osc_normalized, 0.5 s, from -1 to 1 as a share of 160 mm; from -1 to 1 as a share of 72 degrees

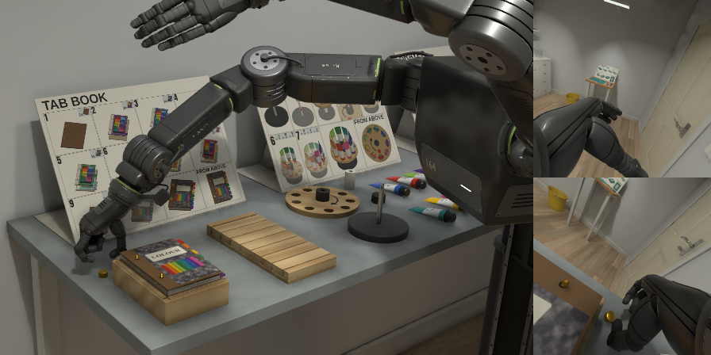R 695 -184 30, 0 1 -100, 97 24 0, 15, tips 14 20 91, 14 59 91, 5 36 62, -8 34 56, -18 33 50. L 627 48 490, 66 -54 -53, -63 -77 0, 81, tips 13 10 103, 18 -89 104, 3 -90 105, -11 -90 102, -24 -88 86. Base. Camera 791 1031 643, -29 -89 -35, -95 30 4

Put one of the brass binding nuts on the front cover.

[0.002, 0.008, -0.076, 0.000, 0.000, 0.000, 0.63, 0.000, 0.000, 0.000, 0.000, 0.000, 0.000, 0.000, 0.000, 0.000, 0.000, 0.000, 0.000, 0.000, 0.000, 0.000, 0.000, 0.000, 0.000, 0.000, 0.000, 0.000, -1.00, 0.000, 0.000, 0.000, 0.000, 0.000, 0.000, 0.000, 0.000, 0.000, 0.000, 0.000, 0.000, 0.000, 0.000, 0.000, 0.000, 0.000, 0.000]
